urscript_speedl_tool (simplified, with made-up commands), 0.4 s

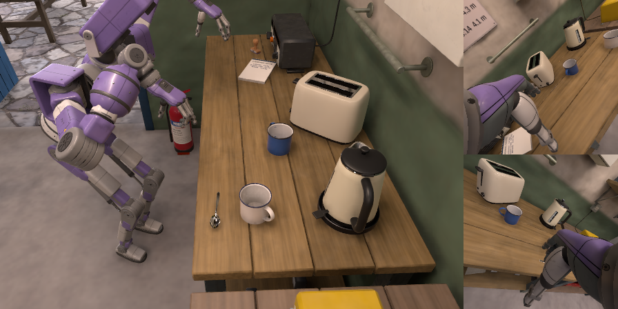R -181 617 879, 0 100 0, 95 0 -32, 84, tips 15 -12 123, 18 105 124, 5 68 115, -13 76 120. L -86 518 1288, 0 100 0, -95 0 32, 96, tips 15 12 123, 21 -106 124, 4 -106 125, -13 -107 122. Camera 1691, -1 66 75, 100 2 0

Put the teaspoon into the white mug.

right: speedl(in_tool([0.000, 0.000, 0.000, 0.00, 0.00, 0.00]), a=5)
right: rq_move(64)
right: set_thumb([0.000, 0.000, 0.000])
right: set_index([-0.002, 0.000, 0.000])
right: set_middle([0.001, -0.014, -0.042])
right: set_ring([0.004, -0.031, -0.080])
left: speedl(in_tool([0.000, 0.000, 0.000, 0.00, 0.00, 0.00]), a=5)
left: rq_move(0)
left: set_thumb([0.000, 0.000, 0.000])
left: set_index([0.000, 0.000, 0.000])
left: set_middle([0.000, 0.000, 0.000])
left: set_ring([0.000, 0.000, 0.000])
